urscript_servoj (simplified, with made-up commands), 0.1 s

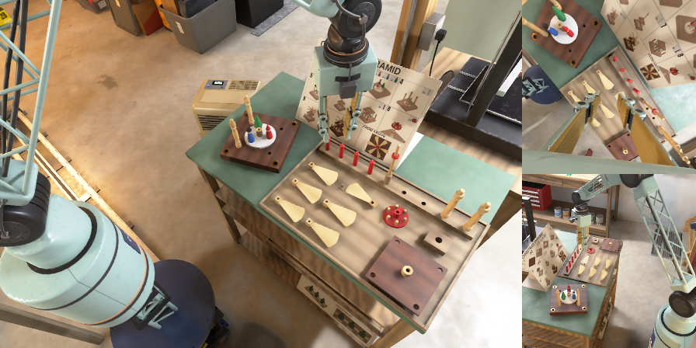R joints 31 35 95 1 51 -77, 711 -414 247, -1 2 -100, 71 -70 -2, 44. Torso joints 173. Base. Camera 194 -720 903, 36 47 -81, 66 -74 -13
servoj([0.5496, 0.6184, 1.6537, 0.0110, 0.8844, -1.3483])
rq_move(191)
set_torso([0.173])
set_base([0.000, 0.000, 0.0000])

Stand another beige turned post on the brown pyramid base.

servoj([0.5919, 0.6658, 1.5570, -0.0037, 0.9182, -1.3812])
